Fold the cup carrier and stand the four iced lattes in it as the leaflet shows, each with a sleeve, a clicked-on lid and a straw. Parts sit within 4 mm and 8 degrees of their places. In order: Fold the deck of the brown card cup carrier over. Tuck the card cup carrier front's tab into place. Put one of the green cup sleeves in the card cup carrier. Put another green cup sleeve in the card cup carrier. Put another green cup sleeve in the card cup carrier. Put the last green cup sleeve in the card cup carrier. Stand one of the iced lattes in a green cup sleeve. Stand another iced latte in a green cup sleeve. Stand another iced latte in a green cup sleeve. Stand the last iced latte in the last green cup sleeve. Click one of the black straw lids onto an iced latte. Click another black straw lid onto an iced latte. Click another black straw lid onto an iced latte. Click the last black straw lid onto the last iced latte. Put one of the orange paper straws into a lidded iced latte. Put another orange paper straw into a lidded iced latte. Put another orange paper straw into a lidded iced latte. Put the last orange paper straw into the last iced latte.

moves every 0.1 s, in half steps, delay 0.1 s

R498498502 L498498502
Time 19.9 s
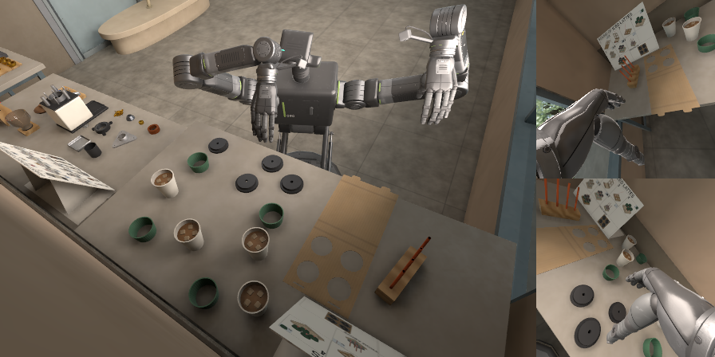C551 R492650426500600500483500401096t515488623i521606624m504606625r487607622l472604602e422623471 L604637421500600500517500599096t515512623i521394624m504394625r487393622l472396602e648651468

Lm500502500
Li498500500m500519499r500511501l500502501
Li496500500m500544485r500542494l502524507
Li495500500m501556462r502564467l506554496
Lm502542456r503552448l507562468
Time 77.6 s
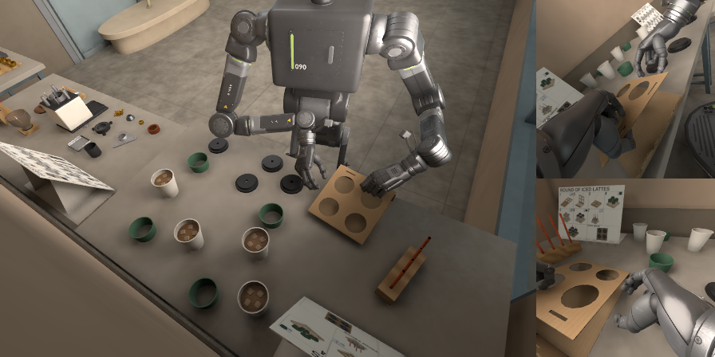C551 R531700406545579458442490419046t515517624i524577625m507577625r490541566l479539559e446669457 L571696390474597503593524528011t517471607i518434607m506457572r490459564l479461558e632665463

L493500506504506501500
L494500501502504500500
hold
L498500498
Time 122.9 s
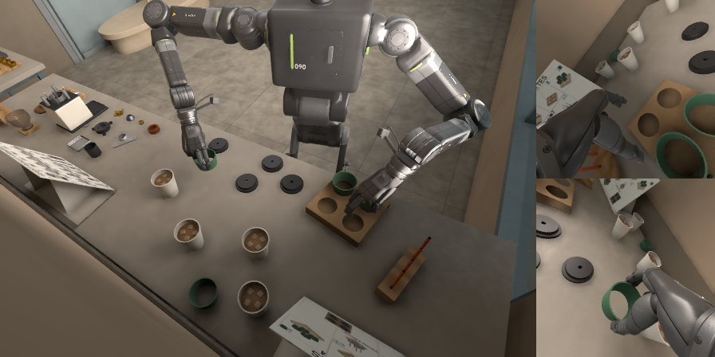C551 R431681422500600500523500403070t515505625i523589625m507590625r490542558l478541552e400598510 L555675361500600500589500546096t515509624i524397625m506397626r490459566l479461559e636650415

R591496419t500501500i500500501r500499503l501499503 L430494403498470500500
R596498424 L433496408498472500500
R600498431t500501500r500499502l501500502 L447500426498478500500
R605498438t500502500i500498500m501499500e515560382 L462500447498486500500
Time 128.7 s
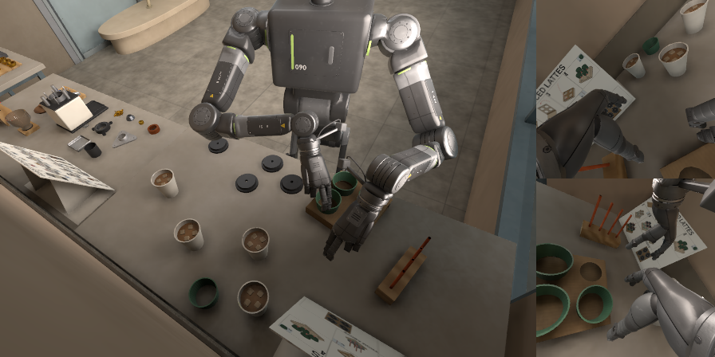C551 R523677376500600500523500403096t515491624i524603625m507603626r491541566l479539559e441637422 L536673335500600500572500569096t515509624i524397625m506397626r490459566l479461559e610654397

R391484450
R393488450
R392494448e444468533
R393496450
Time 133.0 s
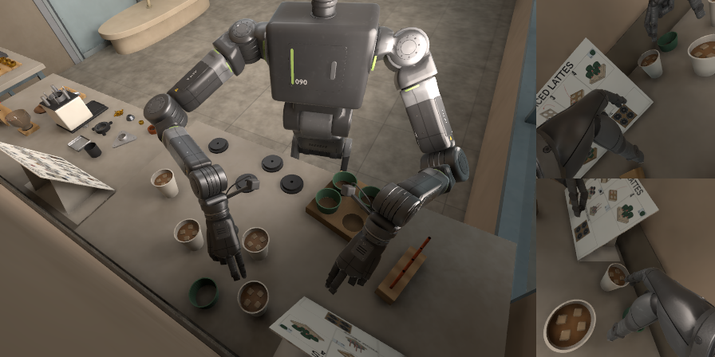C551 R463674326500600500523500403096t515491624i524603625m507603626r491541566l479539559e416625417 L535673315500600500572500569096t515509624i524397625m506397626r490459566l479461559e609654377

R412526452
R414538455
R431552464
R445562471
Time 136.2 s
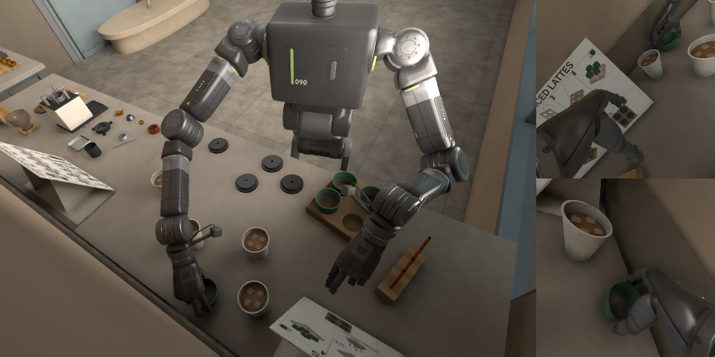C551 R438703312500600500523500403076t515503624i524594626m507594625r490541565l479539559e426634410 L535673315500600500572500569096t515509624i524397625m506397626r490459566l479461559e609654377

Rt501507500i500501500m500499500r500500499l500500499
Rt501512500i499497500m500497500r500500497l500500497
R502494502t501512500i499495500m500495500l501500497 L500494502
R502470502t500512500i499493501m500492500r500500497 L500478502
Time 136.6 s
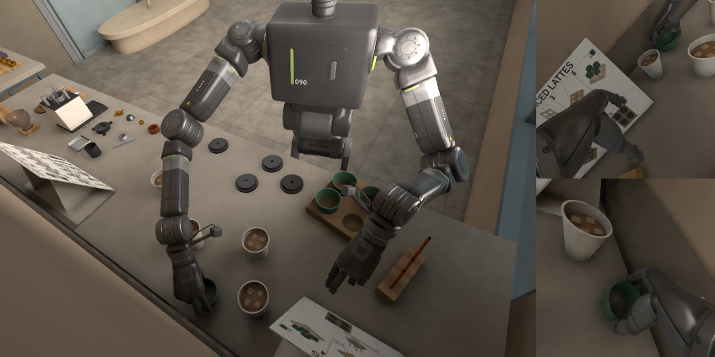C551 R438703312500600500523500403074t515505624i524594625m507593625r490540565l479539559e426634410 L535673315500600500572500569096t515509624i524397625m506397626r490459566l479461559e609654377

R505442505t500511500i500493501r500500497l501501498 L500460502
R519414510t500508500i500495500m500495500l501500498 L498442502
R537400520t500506500i500497500r500500497l500500498 L498434502
R564406531t500505500i500499500m500498500r500501498l500500498 L497440503
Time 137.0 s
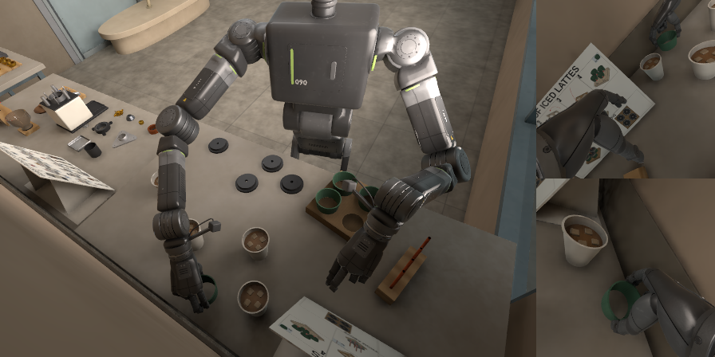C551 R439694313500600500523500403070t515506624i524592626m507591625r490540561l479540556e422630412 L535667315500600500572500569096t515509624i524397625m506397626r490459566l479461559e608652375

R585424541t500504500e474470514 L497456503
R601444548t500503500r500502500l500501500 L497476503
R605458549t500502500i500499500m500499500r500501502l500500501
R609472550l500500502
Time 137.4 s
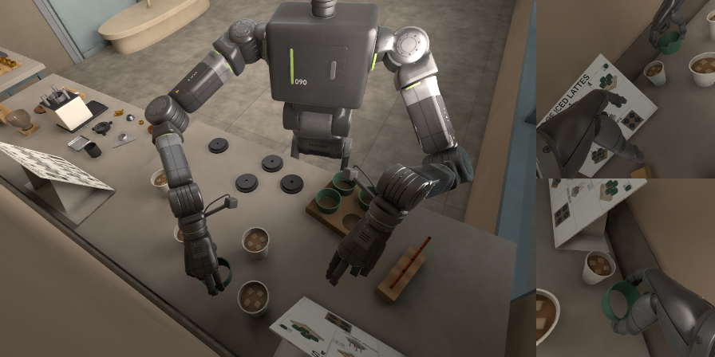C551 R454678320499600499523499403071t515506624i524592625m507591625r490541559l478540554e417625415 L534658315500600500572500569096t515509624i524397625m506397626r490459566l479461559e607648371

R614480551t500501500r500499503l501499502
R612488551l501499502
R612492553i501500500
R614496553r500500501l500500501e533516472
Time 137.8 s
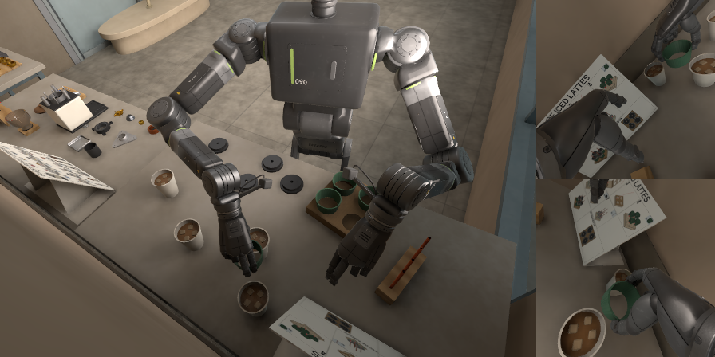C551 R475674329499600499523499403071t515505624i524592625m507592625r490540562l479539556e419626414 L534658315500600500572500569096t515509624i524397625m506397626r490459566l479461559e607648371

R614498553r500500501l500500501e540516469
R614498553i499500500e548518465
R612498553r500500501e554520466
R612498551e562522464
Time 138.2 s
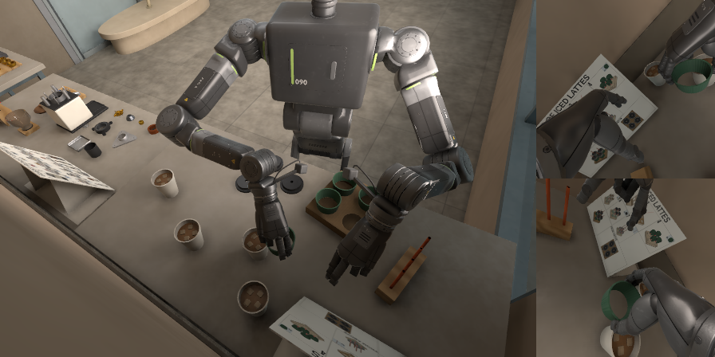C551 R498674339500600499523500403072t515505624i524592625m507592625r490540564l479539558e426630408 L534658315500600500572500569096t515509624i524397625m506397626r490459566l479461559e607648371

R612500553e570522462
R612500553e576522463
R612502553l500500501e583522465
R610502554e588522470
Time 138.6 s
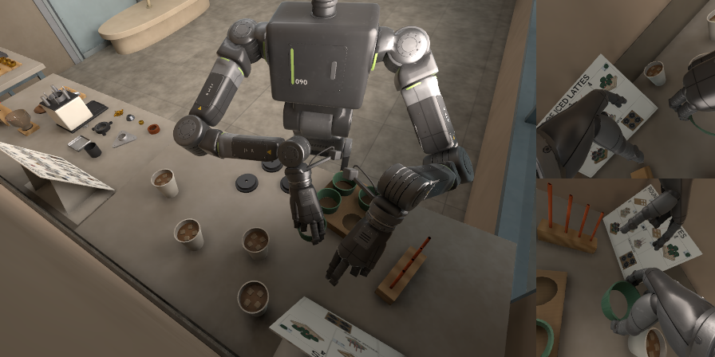C551 R520674349500600500523500403072t515505624i524592625m507592625r490540564l479539558e440634401 L534659315500600500572500569096t515509624i524397625m506397626r490459566l479461559e607648371

R610508554e592522474
R608512552e596522479
R599516548500500498500e591520486
R576520537
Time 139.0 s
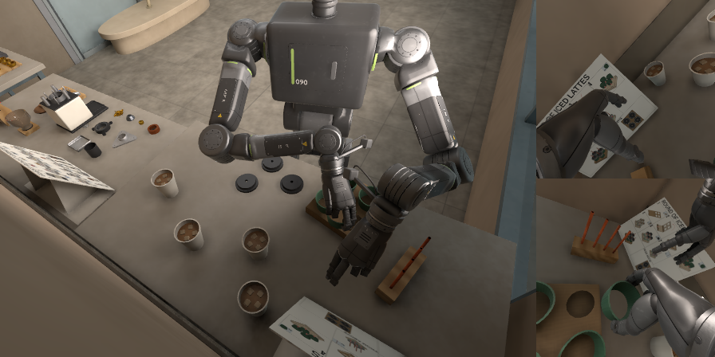C551 R541676359499600500523500403072t515505624i524592625m507592625r490540564l478539559e457638395 L534658315500600500572500569096t515509624i524397625m506397626r490459566l479461559e607648371

R549522526
R521516514
hold
hold
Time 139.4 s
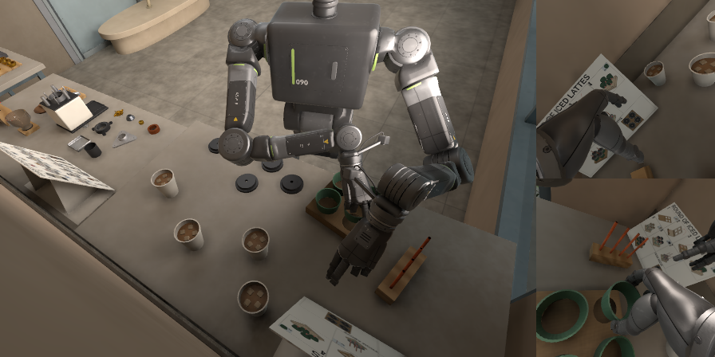C551 R553680364500600500523500403072t515505624i524592625m507592625r490540564l478539559e468641395 L534658315500600500572500569096t515509624i524397625m506397626r490459566l479461559e606648371

R498498500
hold
hold
hold
hold
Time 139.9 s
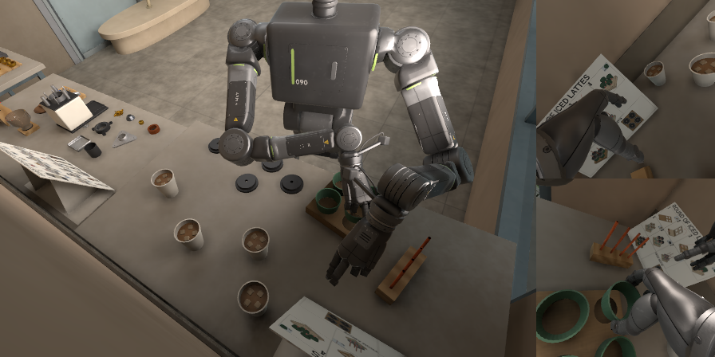C551 R553680364500600500523500403072t515505624i524592625m507592625r490540564l478539559e468642395 L534658315500600500572500569096t515509624i524397625m506397626r490459566l479461559e606648371

hold
R497496503
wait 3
R497522505
R495546507500500502500
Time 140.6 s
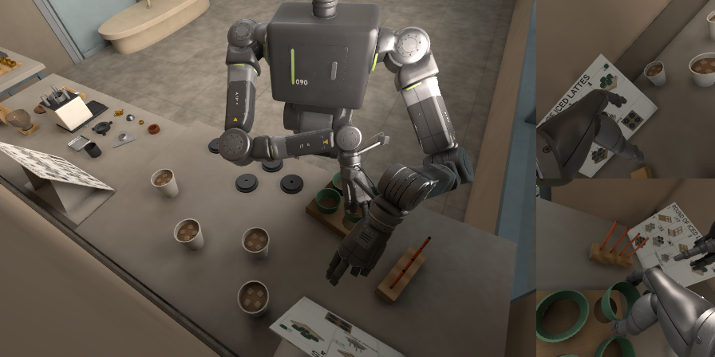C551 R553680364500600500523500403072t515505624i524592625m507592625r490540564l478539559e468641395 L534658315500600500572500569096t515509624i524397625m506397626r490459566l479461559e606648371

R495560507
R499552504e501530522
R498542502e503532524
R499530504t500501500m500499500e503530522
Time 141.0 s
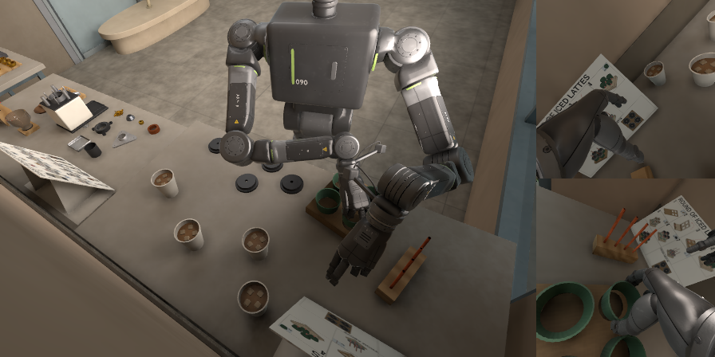C551 R552690364499600500523500403072t515505624i524592625m507592625r490540564l478539559e467646398 L534658315500600500572500569096t515509624i524397625m506397626r490459566l479461559e606648371

R498516502m500499500
R498504502t500499500i500501500m500501500
Rt500499500i500502500m500502500
Rt500498500i500503500m500503500
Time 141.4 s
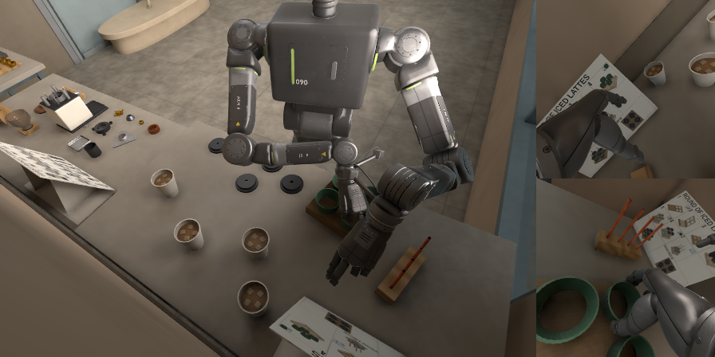C551 R552694364499600500523500403073t515505624i524593625m506592625r490540564l478539559e468650401 L534658315500600500572500569096t515509624i524397625m506397626r490459566l479461559e606648371

Rt500497500i500503500m500503500
Rt500493500i500505500m500505500
Rt500492500r500500501
Ri500502500l500500501
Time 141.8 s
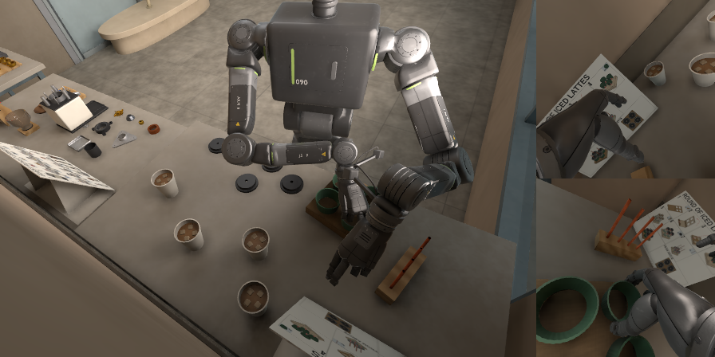C551 R552694364499600500523500403080t515501624i524597625m507596625r490540564l478539559e468650401 L534658315500600500572500569096t515509624i524397625m506397626r490459566l479461559e606648371

Rr500500501
R498494502i500499500r500500501 L495498503
R498470502l501500500 L473498498
R497446503t500498500i500502500m500502500 L445498494
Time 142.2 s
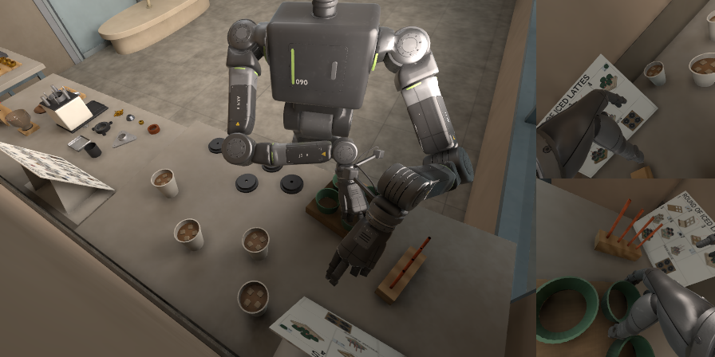C551 R552694365499600500523500403089t515495624i524598625m507598625r490540566l478539559e468650401 L534658315500600500572500569096t515509624i524397625m506397626r490459566l479461559e606648371

R484438501t500496500i500505500m500505500 L415498488
R461446500t500496500 L394498484
R427460495 L381500481
R398470494e406480512 L379504482
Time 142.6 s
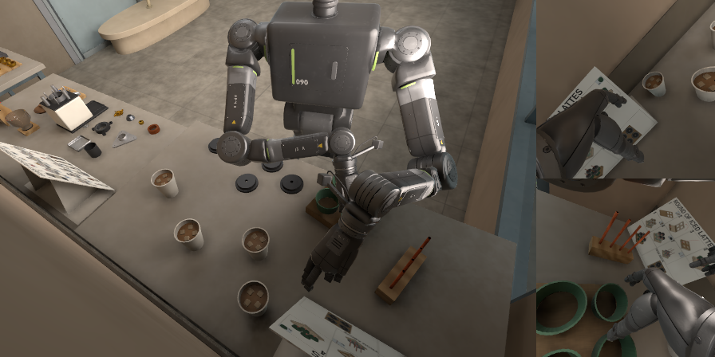C551 R548683364500600500523500403096t515491624i524603625m507603625r490540566l479539559e465647399 L517659312500600500572500569096t515509624i524397625m506397626r490459566l479461559e594647367

R380480494e388478523 L380512483
R378486494e386476533 L386518482498502498500
R378492494e387478545 L388530484
R375492493e389474555 L394540482498500500500
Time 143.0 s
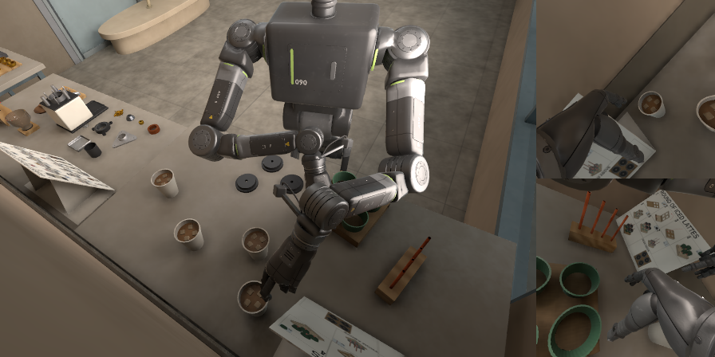C551 R525680363500600500523500403096t515491624i524603625m507603625r490540566l479539559e445643403 L494662308501600500573499568096t515509624i524397625m506397626r490459566l479461559e575643364

R375494493e395472562 L409558487
R375498493e400468569 L426570490e437486512
R375498493e407464572 L456568495e466490505
R377498492e416462576 L481554496e488492501
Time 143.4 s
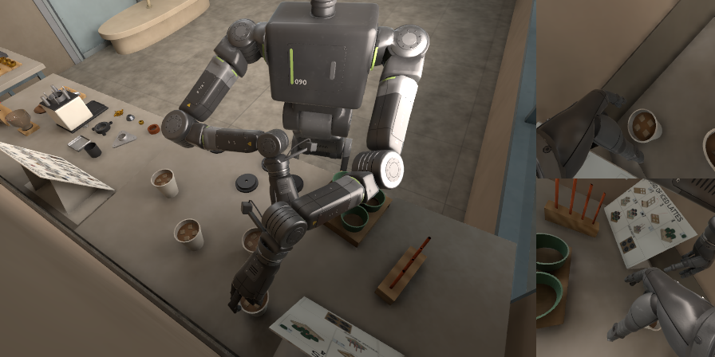C551 R500679361500600500523500403096t515491624i524603625m507603625r490540566l479539559e424638415 L476673305501600500573499568096t515509624i524397625m506397626r490459566l479461559e559638365

R377498492e425460578 L500530498e500498498
R379498492e435458576
R377498492e443456574 L504500501
R377496492
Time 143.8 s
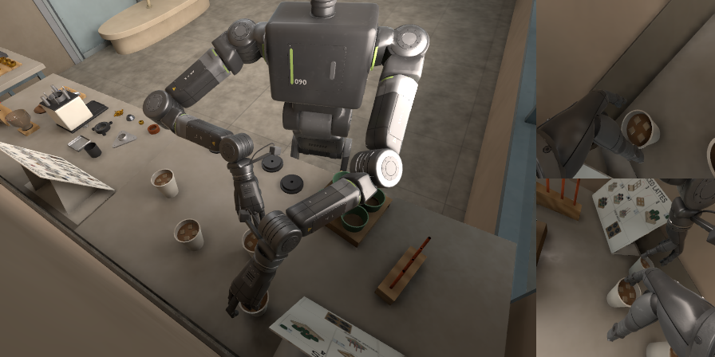C551 R476679359500600500523500403096t515491624i524603625m507603625r490540566l479539559e409630430 L475679304501600500573500569096t515509624i524397625m506397626r490459566l479461559e557637365

R377498492
R377500492
R377498490
R379496490
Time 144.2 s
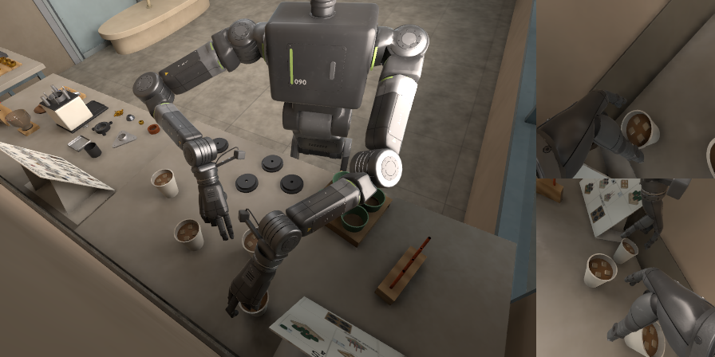C551 R451679357500600500523500403096t515491624i524603625m507603625r490540566l479539559e401622443 L475679304501600500573500569096t515509624i524397625m506397626r490459566l479461559e557638365

R381496491
R388498494
R409498495
R438498497
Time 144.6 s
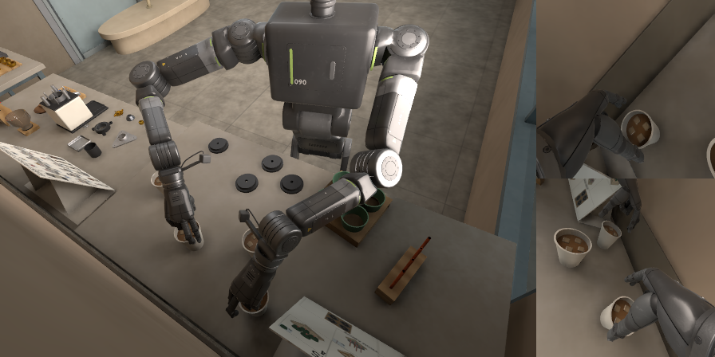C551 R428679356500600500523500403096t515491624i524603625m507603625r490540566l479539559e398617451 L475679304500600500573500569096t515509624i524397625m506397626r490459566l479461559e558638365

R467498499
hold
hold
hold
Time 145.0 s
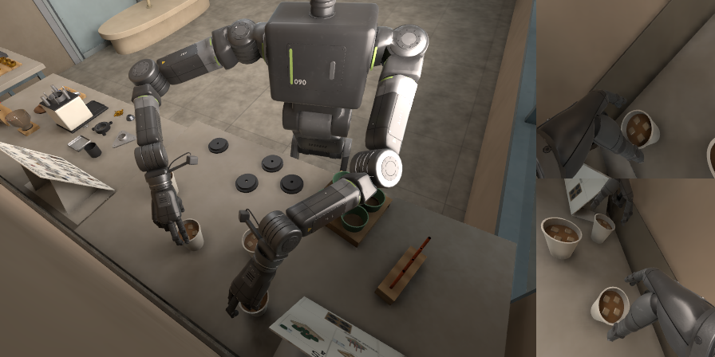C551 R422679355500600500523500403096t515491624i524603625m507603625r490540566l479539559e398616453 L475679304500600500573500569096t515509624i524397625m506397626r490459566l479461559e558638365

hold
hold
R506498501 L504498501
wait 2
R504496501 L504496501
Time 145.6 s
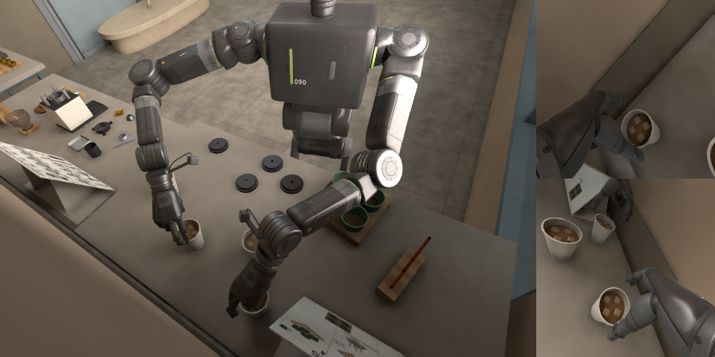C551 R422679355500600500523500403096t515491624i524603625m507603625r490540566l479539559e398616453 L475679304500600500573500569096t515509624i524397625m506397626r490459566l479461559e558638365

hold
hold
R502520502e501502496 L504522501
R504544501e504510491 L506546501
R502554502 L507556503e497510507
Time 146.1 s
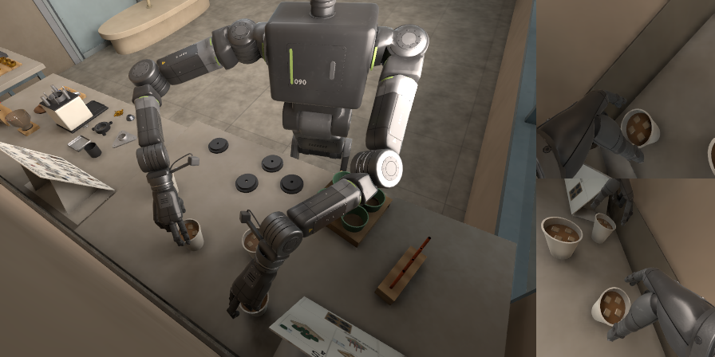C551 R422682355500600500523500403096t515491624i524603625m507603625r490540566l479539559e398616453 L476682304501600500573500569096t515509624i524397625m506397626r490459566l479461559e558638365

R504542501 L502540502
R502522502500500500500 L502524502e499496496
hold
hold
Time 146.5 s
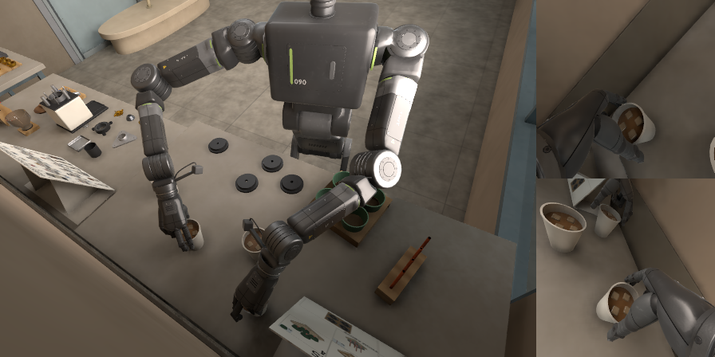C551 R423689355500600500523500403096t515491624i524603625m507603625r490540566l479539559e399619451 L476690304501600500573500569096t515509624i524397625m506397626r490459566l479461559e558640366

R502496502t500504500i500498500m500498500 Lt500496501i500502501m500502500
Rt500509500i500493500m500492500 Lt500490500i500507500m500508499
Rt500513500i500489500m500488500 Lt500487500i500511500m500511500
Rt500505500i500490500m500489500 Li500510500m500511500
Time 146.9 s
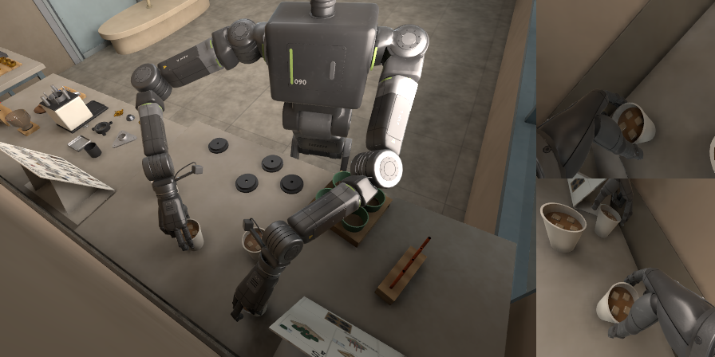C551 R423689355500600500523500403086t515497624i524598626m507599625r490540566l479539559e399619451 L476689304500600500573500569085t515503625i524402626m506402625r490459566l479461559e558639366

Rt500505500i500496500m500495500 Lt500498500i500500499m500503500
Ri500501500m499500500 Lt500495501i500499500m500502500r500500499l500500499
Rt500509501i500499500m500499500r500500499l500500499 Lt501491501i500502501m500502500r500500497l500500497
Rt500512501i500496501m500496500r500500497l500500497 Lt500490501m500503500l501500497
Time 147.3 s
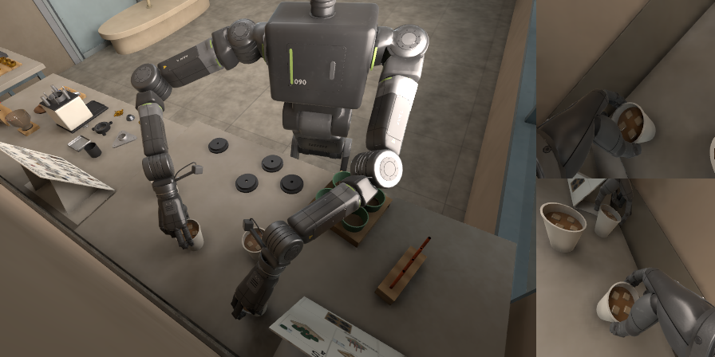C551 R423689355500600500523500403076t515502624i524593625m506592625r490540566l479539559e399619451 L476689304500600500573500569075t515497625i524406625m506408625r490459565l479461559e558639366

R502494502t500513501i500494501m500495500 L502494502t500489500i499507501m500506500r500500497
R502474502t500512500i500493501m500494500r500500497 L502474502500502500500t500490500m500507500r500500497l501499498
R506450501500502500500i499493500r500500497l501501498 L504446501500506500500l500500498
R518424500l501501498 L504412501500516502500i500506500r500500497l500500498
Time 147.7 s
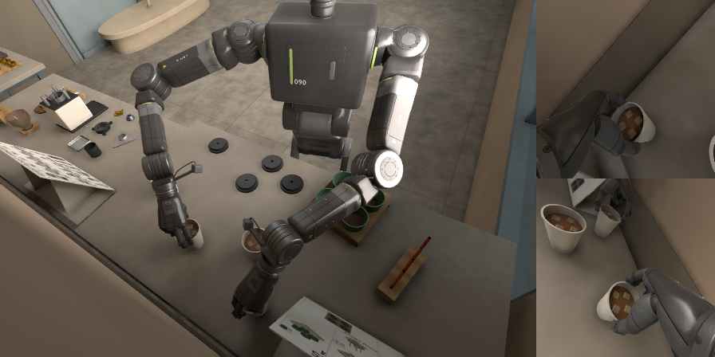C551 R423687355500600500523500403073t515505625i524592626m506592626r490540562l479539556e398619452 L476687304501600500573500568072t515495625i523407626m506409625r491459561l479460555e558639366

R535412501500504500500r500500497l501501498 L511394502500528502500m500505499r499500497l500500498
R560410501500506500500t501511500r500500497l500500498 L516382500500536500500l500499498
R580422501500508500500 L526380498500540500500r500499497l500499498
R600440500500510500500r500501497l500500498 L536382498500542500500
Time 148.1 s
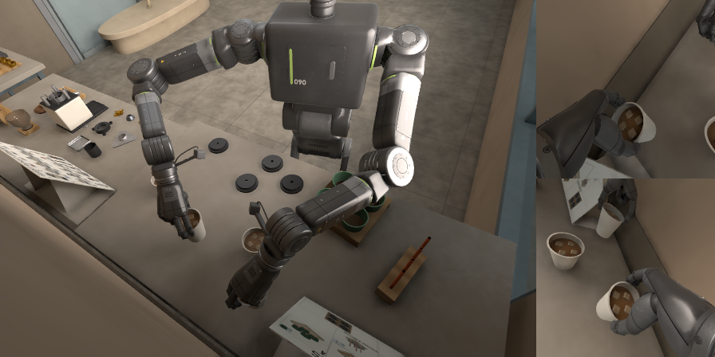C551 R430672355500600500520500402072t515504625i524592625m506592626r490540559l479540554e397615452 L478668304501600500585500553072t515496625i524408626m506409625r490459558l479460553e562633361

R610454498500510500500e512504450 L553390497500542500500
R615468499500508500500e516506441 L569404497502542500500m500505500r499499499l500499499
R617476501500508500500r499501499l500501499e524514431 L585418496502540500500
R619482500500510500500e530518424 L593438496502536502500
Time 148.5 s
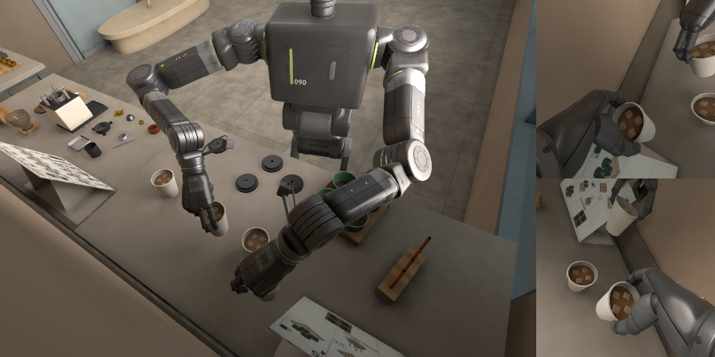C551 R451664355500600500514500401072t515504625i524592625m506592626r491541557l479540552e399615444 L488648303501600500596499527072t515495625i524408625m506409625r490458556l478459551e567623356

R617488501500510500500e539522418 L591460496500530502500
R617492501500508500500r500502499l500501499e547522414 L577478497500524500500
R617496501500508500500e554524412 L557490498500516500500
R617496501500510500500e564524410 L531496499
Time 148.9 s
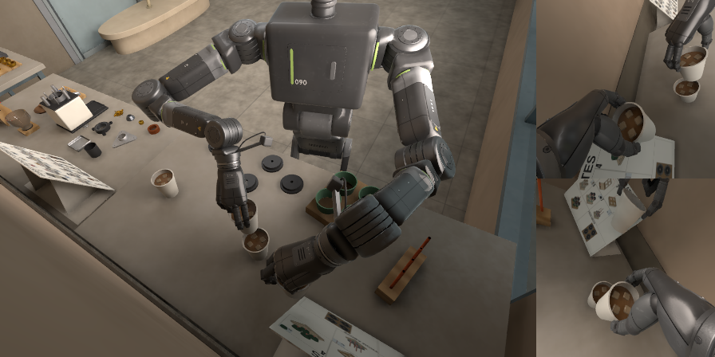C551 R473662354500600500508500400072t515504625i524592625m506592626r490543556l478542551e406619428 L504641302500600500600500508072t515495625i524408625m506409625r490458556l478459551e577620354

R619496500500510500500e576522408 L513496501
R617496501500508500500e583520412
R615496501500508500500e589518419 L502496502500500498500
R605496502500506500500e585514432
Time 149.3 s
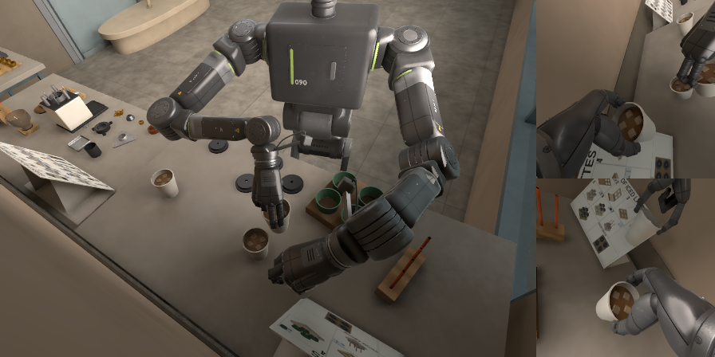C551 R496662354500600500501500400072t515504625i524592625m506592626r490543556l478542551e420624411 L507641302500600500600500506072t515495625i524408625m506409625r490458556l478459551e579621354

R593496502500506500500e580510444 L501496504
R568498501e563506460
R549496501
R525496503498502500500
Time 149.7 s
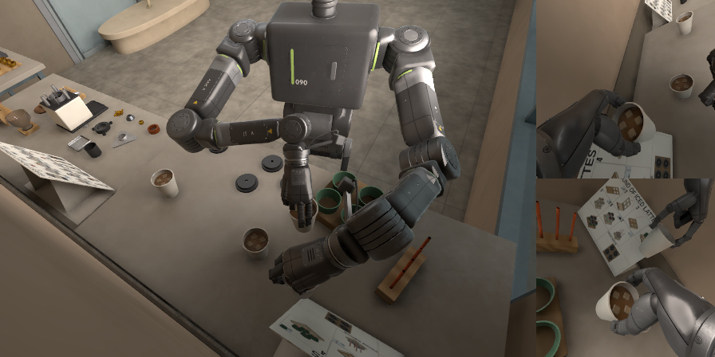C551 R513662354500600501498501400072t515504625i524592625m506592626r490543556l478542551e436626399 L507641302500600500600500506072t515495625i524408625m506409625r490458556l478459551e579620354

hold
hold
hold
R500496502
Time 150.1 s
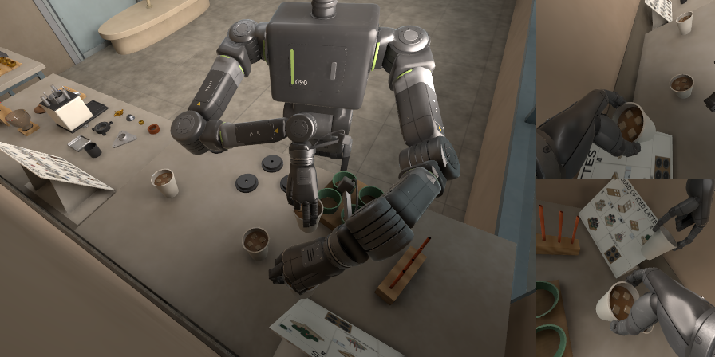C551 R515662354500600500497500400072t515504625i524592625m506592626r490543556l478542551e439626397 L507641302500600500600500506072t515495625i524408625m506409625r490458556l478459551e579620354

R500496502
L499496504
hold
hold
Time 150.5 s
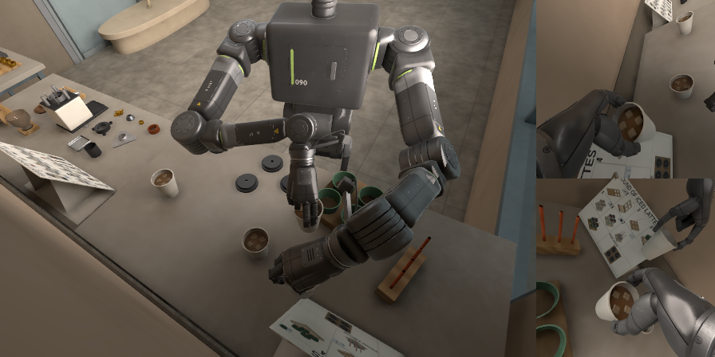C551 R515662354500600500497500400072t515504625i524592625m506592626r490543556l478542551e439626397 L507641302500600500600500506072t515495625i524408625m506409625r490458556l478459551e579620354

B498502500
B492509500
L501496504 B482519500
B473528500
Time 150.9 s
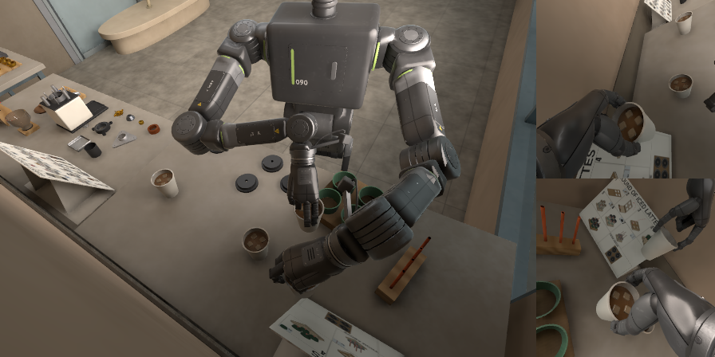C551 R516662355500600500497500400072t515504625i524592625m506592626r490543556l478542551e441626398 L508641303501600500600499506072t515495625i524408625m506409625r490458556l478459551e581620354

B465536501
B460542501
B456546501
B456546500
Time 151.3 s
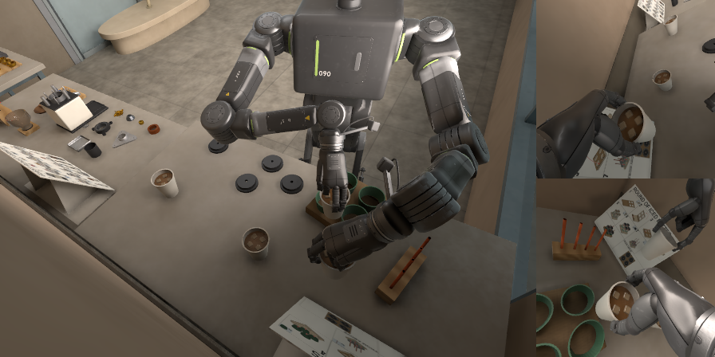C551 R538662365500600500497500400072t515504625i524592625m506592626r490543556l478542551e459626406 L530641313500600500600500506072t515495625i524408625m506409625r490458556l478459551e599621364

B457545500
B461542501
B466537501
B473529501
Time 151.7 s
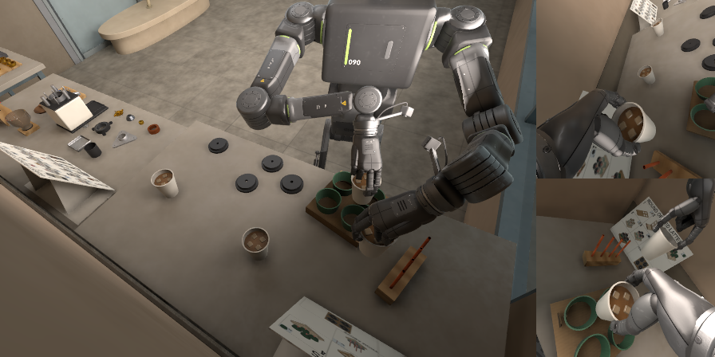C551 R561662377500600500497500400072t515504625i524592625m506592626r490543556l478542551e482626418 L553641325500600500600500506072t515495625i524408625m506409625r490458556l478459551e621620375

B481520500
B491509500
hold
hold
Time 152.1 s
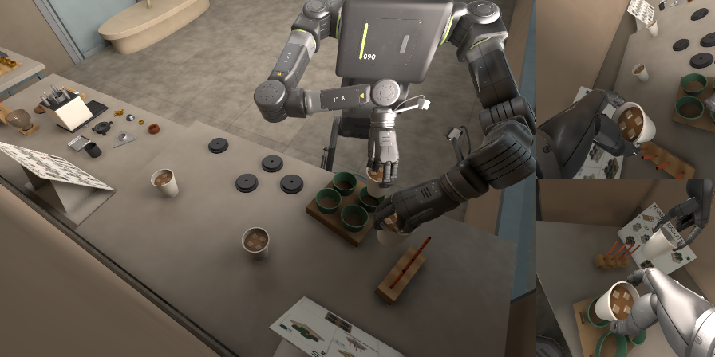C551 R570662381499600500497500400072t515504625i524592625m506592626r490543556l478542551e493626424 L562641330500600499600500507072t515495625i524408625m506409625r490458556l478459551e632620381

hold
hold
hold
hold
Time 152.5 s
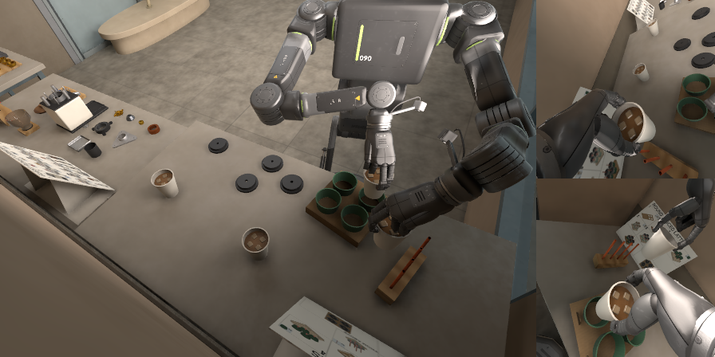C551 R568662380500600500497500400072t515504625i524592625m506592626r490543556l478542551e493626424 L560641329501600500600499506072t515495625i524408625m506409625r490458556l478459551e632620381

hold
hold
hold
hold
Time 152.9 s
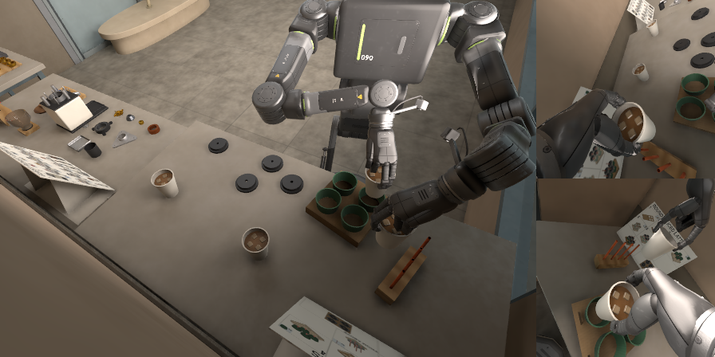C551 R569662381500600500497500400072t515504625i524592625m506592626r490543556l478542551e493626424 L561641329500600500600500506072t515495625i524408625m506409625r490458556l478459551e633620381

R499524506 Lt502490501r500499499
R498552509
R496580509
R497588505
